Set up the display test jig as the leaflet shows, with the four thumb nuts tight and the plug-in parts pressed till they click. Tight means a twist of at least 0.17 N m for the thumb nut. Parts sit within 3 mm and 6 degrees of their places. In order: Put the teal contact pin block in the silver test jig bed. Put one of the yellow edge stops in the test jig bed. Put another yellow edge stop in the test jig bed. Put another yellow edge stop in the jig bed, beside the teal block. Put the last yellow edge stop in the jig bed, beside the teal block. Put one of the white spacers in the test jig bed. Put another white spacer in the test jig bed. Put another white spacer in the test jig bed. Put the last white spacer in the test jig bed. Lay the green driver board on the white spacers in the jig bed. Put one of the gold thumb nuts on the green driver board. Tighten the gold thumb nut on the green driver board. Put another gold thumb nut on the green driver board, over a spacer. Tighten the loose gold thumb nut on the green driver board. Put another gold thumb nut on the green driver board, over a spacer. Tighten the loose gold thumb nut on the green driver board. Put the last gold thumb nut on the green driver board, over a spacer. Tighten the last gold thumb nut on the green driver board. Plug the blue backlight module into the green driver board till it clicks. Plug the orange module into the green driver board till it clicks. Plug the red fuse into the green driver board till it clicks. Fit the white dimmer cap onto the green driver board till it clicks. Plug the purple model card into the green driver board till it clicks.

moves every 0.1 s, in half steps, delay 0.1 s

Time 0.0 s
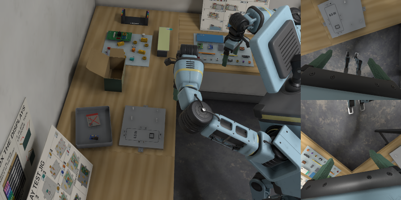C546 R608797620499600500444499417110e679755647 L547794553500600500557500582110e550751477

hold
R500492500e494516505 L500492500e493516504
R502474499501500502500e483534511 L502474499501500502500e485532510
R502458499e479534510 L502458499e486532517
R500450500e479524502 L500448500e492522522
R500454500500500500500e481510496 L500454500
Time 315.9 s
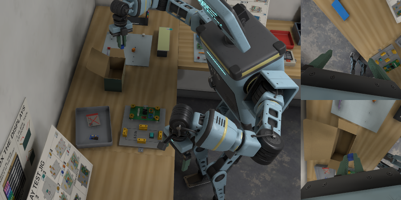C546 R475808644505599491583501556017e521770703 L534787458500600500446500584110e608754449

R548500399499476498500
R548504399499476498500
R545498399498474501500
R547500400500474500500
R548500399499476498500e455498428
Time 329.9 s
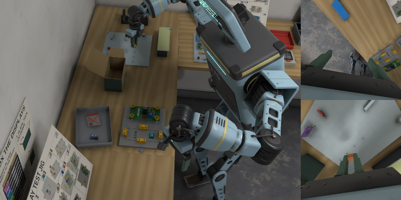C546 R487841692498600500556501583017e554767723 L534787458500600500446500584110e608753449

R515498393500486500500
R515500393500486500500
R515500393500486500500
R516500395499486498500
R515500393499486498500
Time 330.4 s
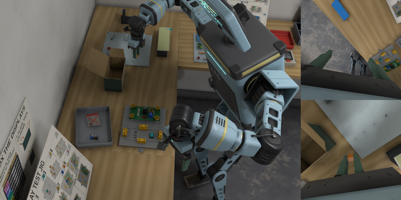C546 R491840664499600500545500589017e542771718 L534787458500600500446500584110e608754449

R515500393500486500500
R516500392500486500500
R518500394497486500500e431518446
R519500395497484500500e430514439
R520498397498484501500
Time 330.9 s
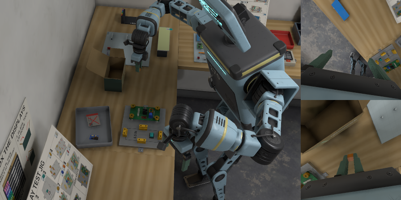C546 R496840636499600500533501594017e523776704 L534787458500600500446500584110e608754449

R524500396500486500500
R527500396500486500500
R530500396500486500500
R533500396500486500500
R533500399500486500500e453512401
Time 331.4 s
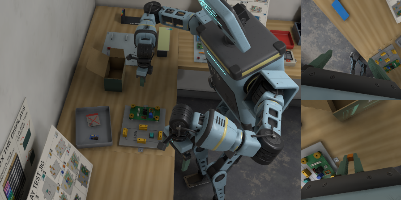C546 R503840608499600500519500598017e507783681 L534787458500600500446500584110e608754449

R533500399497486500500e462508402
R532502402497486500500
R530512412500488500500
R525518427500490500500
R517526452500492500500
